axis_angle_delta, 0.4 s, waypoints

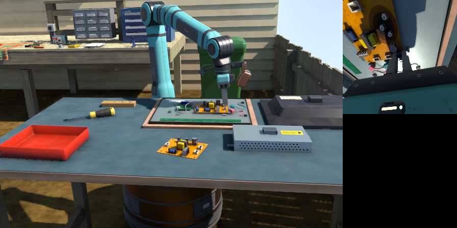R 407 292 887, 0 10 -100, -100 2 0, 12. Base. Camera 1706 240 1296, -93 -12 -33, -12 99 -4

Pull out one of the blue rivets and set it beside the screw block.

position: 0.0 -0.6 4.6; rotation: 1.00 -0.03 0.08 0.2; gripper: 0.0
base: 0.0 0.0 0.0
